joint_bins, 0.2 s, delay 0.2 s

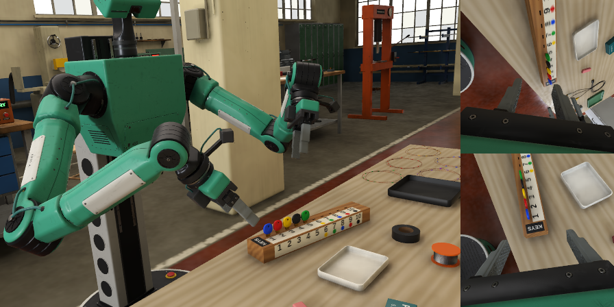R joints 38 38 -20 99 -106 88 -36, 645 -251 120, 28 56 -78, 92 -40 4, 92. L joints 57 13 -36 92 -117 101 99, 650 17 185, 13 -48 -87, 68 -59 43, 49. Torso joints 546. Camera 1106 -876 441, -59 77 -24, 81 59 -7

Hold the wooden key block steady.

129 126 124 123 127 129 127 213 130 123 128 119 129 127 133 107 128
